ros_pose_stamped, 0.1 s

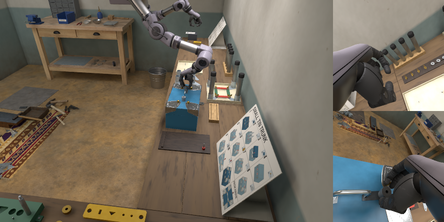R 440 -372 975, 1 1 -100, -82 57 0, 29, tips 15 25 124, 22 69 125, 5 69 125, -11 40 66, -27 37 59. L 461 359 1163, 5 0 -100, -100 -8 -5, 7, tips 15 -31 108, 22 -62 109, 5 -43 74, -11 -40 66, -27 -38 59. Base. Camera 491 -1648 1623, -11 83 -55, 99 14 0
right_pose: {position: {x: 0.4403, y: -0.3718, z: 0.9753}, orientation: {x: -0.461, y: 0.887, z: 0.003, w: 0.005}}
right_gripper: {position: 0.0295}
right_thumb: {thumb_x: 0.0153, thumb_y: 0.0248, thumb_z: 0.1241}
right_index: {index_x: 0.0225, index_y: 0.0695, index_z: 0.1251}
right_middle: {middle_x: 0.0050, middle_y: 0.0690, middle_z: 0.1249}
right_ring: {ring_x: -0.0113, ring_y: 0.0402, ring_z: 0.0658}
right_little: {little_x: -0.0270, little_y: 0.0373, little_z: 0.0595}
left_pose: {position: {x: 0.4608, y: 0.3591, z: 1.1628}, orientation: {x: -0.736, y: 0.677, z: -0.018, w: 0.018}}
left_gripper: {position: 0.0072}
left_thumb: {thumb_x: 0.0152, thumb_y: -0.0306, thumb_z: 0.1081}
left_index: {index_x: 0.0223, index_y: -0.0624, index_z: 0.1094}
left_middle: {middle_x: 0.0050, middle_y: -0.0432, middle_z: 0.0740}
left_ring: {ring_x: -0.0113, ring_y: -0.0403, ring_z: 0.0658}
left_little: {little_x: -0.0271, little_y: -0.0379, little_z: 0.0594}
base: {forward: 0.0000, left: 0.0000, turn_left: 0.000}

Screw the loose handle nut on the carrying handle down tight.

right_pose: {position: {x: 0.4403, y: -0.3728, z: 0.9743}, orientation: {x: -0.461, y: 0.888, z: 0.002, w: 0.004}}
right_gripper: {position: 0.0262}
right_thumb: {thumb_x: 0.0153, thumb_y: 0.0268, thumb_z: 0.1241}
right_index: {index_x: 0.0225, index_y: 0.0665, index_z: 0.1251}
right_middle: {middle_x: 0.0050, middle_y: 0.0660, middle_z: 0.1249}
right_ring: {ring_x: -0.0114, ring_y: 0.0404, ring_z: 0.0655}
right_little: {little_x: -0.0273, little_y: 0.0375, little_z: 0.0593}
left_pose: {position: {x: 0.4609, y: 0.3591, z: 1.1629}, orientation: {x: -0.736, y: 0.677, z: -0.018, w: 0.018}}
left_gripper: {position: 0.0074}
left_thumb: {thumb_x: 0.0153, thumb_y: -0.0313, thumb_z: 0.1081}
left_index: {index_x: 0.0225, index_y: -0.0626, index_z: 0.1094}
left_middle: {middle_x: 0.0050, middle_y: -0.0435, middle_z: 0.0735}
left_ring: {ring_x: -0.0115, ring_y: -0.0402, ring_z: 0.0653}
left_little: {little_x: -0.0272, little_y: -0.0379, little_z: 0.0595}
base: {forward: 0.0001, left: 0.0000, turn_left: 0.000}
